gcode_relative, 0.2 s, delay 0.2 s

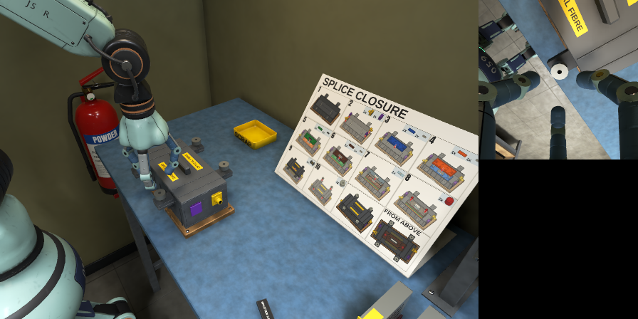R 265 -75 163, 0 1 -100, 48 -88 -1, 45, tips 0 -31 147, 27 16 146, -27 15 147. Base. Camera 121 -600 581, 46 66 -60, 81 -59 -2

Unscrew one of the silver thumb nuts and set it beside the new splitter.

G91 G1 X0.0 Y0.0 Z-4.4 A-0.1 B0.1 C-24.1 S46.2
